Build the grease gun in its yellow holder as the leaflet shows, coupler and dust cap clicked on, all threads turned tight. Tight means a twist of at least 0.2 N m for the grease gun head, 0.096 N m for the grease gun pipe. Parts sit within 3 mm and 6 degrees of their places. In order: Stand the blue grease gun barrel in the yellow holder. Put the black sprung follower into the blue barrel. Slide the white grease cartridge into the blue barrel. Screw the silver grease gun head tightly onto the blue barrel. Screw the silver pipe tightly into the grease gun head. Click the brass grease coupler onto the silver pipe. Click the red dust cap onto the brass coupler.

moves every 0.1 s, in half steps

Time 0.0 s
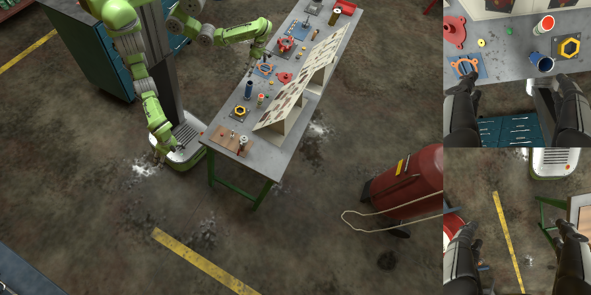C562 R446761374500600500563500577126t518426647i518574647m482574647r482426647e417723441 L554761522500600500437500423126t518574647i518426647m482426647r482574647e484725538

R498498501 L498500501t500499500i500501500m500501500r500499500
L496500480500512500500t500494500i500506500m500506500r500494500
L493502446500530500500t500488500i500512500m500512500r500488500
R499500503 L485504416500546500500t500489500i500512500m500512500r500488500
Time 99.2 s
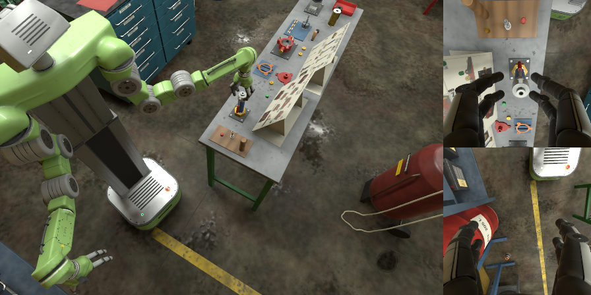C562 R386761251500600500564500577126t518426647i518574647m482574647r482426647e357723318 L531756461501600501412501547045t518530647i518469646m482469647r482530647e460711436

L470536407499444503500
L471552415497446503500
L475570428496454501500
L481582443498464501500e473546476
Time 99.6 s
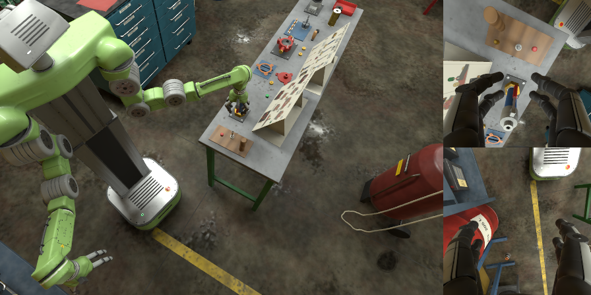C562 R386761251500600500564500577126t518426647i518574647m482574647r482426647e357723318 L526766443500600500401500511046t518531647i518469646m482469647r482531647e451716427

L486590460498476501500e482550483
Re501502497 L492588475500486500500e488548489
L494568489
L497544497
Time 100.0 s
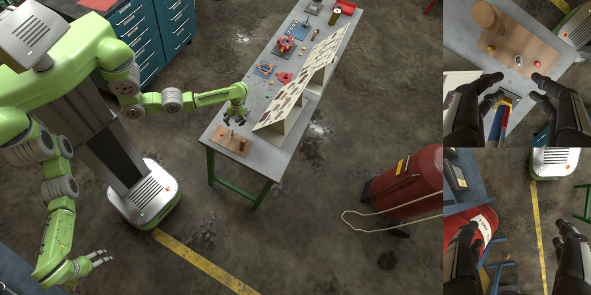C562 R386761251500600500564500577126t518426647i518574647m482574647r482426647e357724318 L524783437499600500400499499046t518531647i518469646m482469647r482531647e448725425

L496522501
L496510501
hold
hold
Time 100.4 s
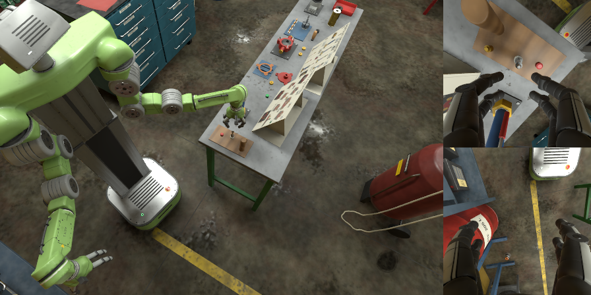C562 R386761251500600500564500577126t518426647i518574647m482574647r482426647e357724318 L524787438500600500400500499046t518531647i518469646m482469647r482531647e448727425

hold
hold
hold
L500500500
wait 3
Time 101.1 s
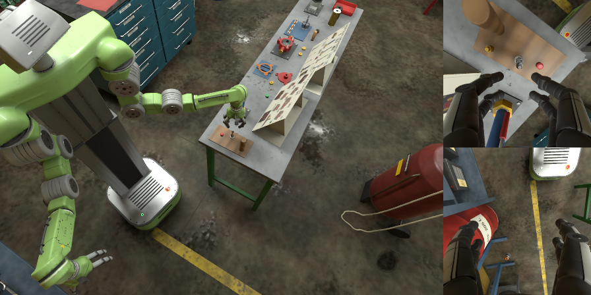C562 R386761251500600500564500577126t518426647i518574647m482574647r482426647e357724318 L524787437500600500400500499046t518531647i518469646m482469647r482531647e448727425

L496514493498498501500t500495500i500504500m500505500r500495500e497496499
L493532486498496501500
L494548487t500495500i500504500m500505500r500495500
L496558493t500495500i500504500m500505500r500495500
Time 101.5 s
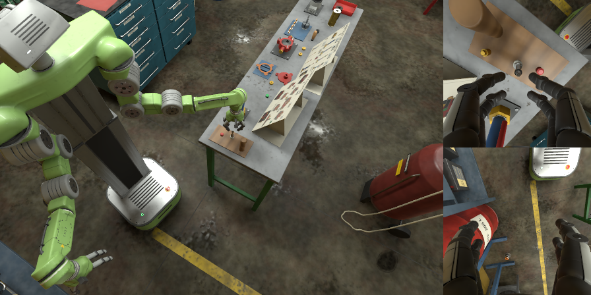C562 R386761251500600500564500577126t518426647i518574647m482574647r482426647e357724318 L523793435499600500400499497038t518526647i518473646m482473647r482526647e448728424

L499558498499498498500i500504500m500504500
L498554501t500499500i500501500m500502500
L499540503t500495499i500507499m500507498r500492498
L498524501t500499500i500502500m500501500r500499500
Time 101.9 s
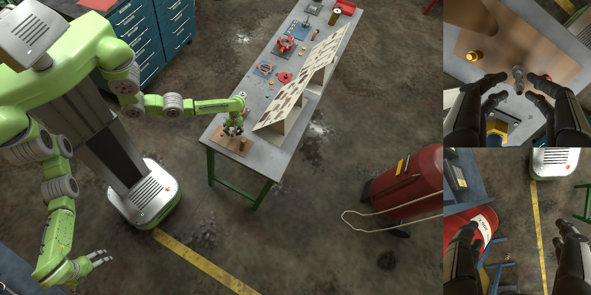C562 R386761251500600500564500577126t518426647i518574647m482574647r482426647e357724318 L524804435499600499400499497031t518523647i518476646m482477646r482522647e448732424

L498510501
L498504501t500502500i500499501
L498500501
hold
hold
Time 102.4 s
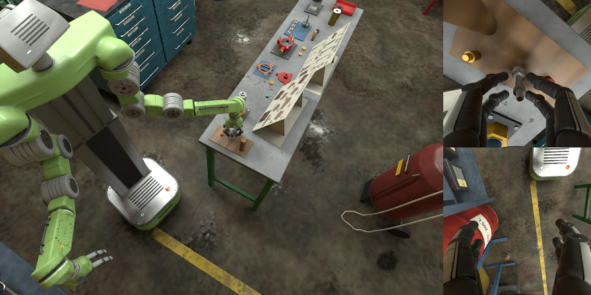C562 R386761251500600500564500577126t518426647i518574647m482574647r482426647e357724318 L524806435500600499400500496029t518523646i518477647m482478646r482522647e448733424

L496500499t500498500i500503500m500502500r500497500
L496502499502500499500t500496500i500505500m500505500r500495500
L496500499t500496500i500505500r500495500
Lt500496500i500505500m500505500r500495500
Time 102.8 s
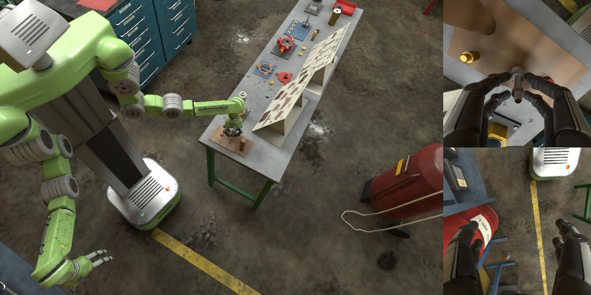C562 R386761251500600500564500577126t518426647i518574647m482574647r482426647e357724318 L523806435500600500400500497021t518519646i518482647m482482646r482518647e447733424

Lt500496500i500505500m500505500r500495500
Lt500496500i500505500m500505500r500495500
Lt500496500i500505500m500505500r500495500
Lt500501500i500502500m500502500r500498500
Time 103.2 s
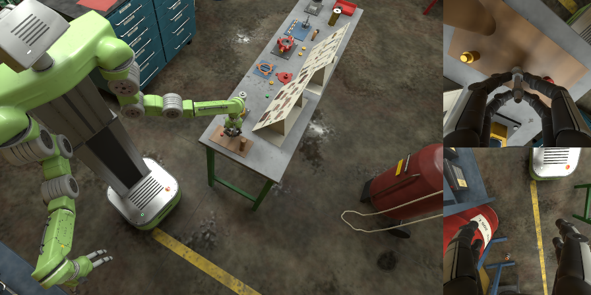C562 R386761251500600500564500577126t518426647i518574647m482574647r482426647e357724318 L523806435500600500400500497014t518516647i518485647m482487647r482512647e447733424

Lt500492497i500514494m500512495r500488495
Lt500482492i500527486m500523488r500476487
L498496501t500475487i500534479m500530481r500469480
L498488501i500533480m500525484r500475483
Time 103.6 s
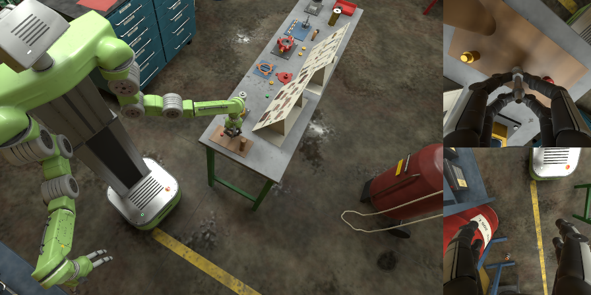C562 R386761251500600500564500577126t518426647i518574647m482574647r482426647e357724318 L523806435500600500400500496011t518514646i518487646m482495643r482505643e447733424

L498462501t500476488i500534480m500526485r500474484
L499434503500498500500m500525485
L499408509500494500500
L501394515500490500500
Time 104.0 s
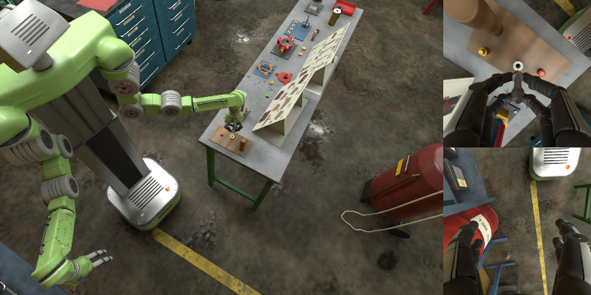C562 R386761251500600500564500577126t518426647i518574647m482574647r482426647e357724318 L523791436501600500400501494011t518514646i518487646m482495643r482505643e447729424

L503390527498484501500
L507394538499476503500e520452516
L510402554501464502500e529460522
L513410568501454502500e533464529
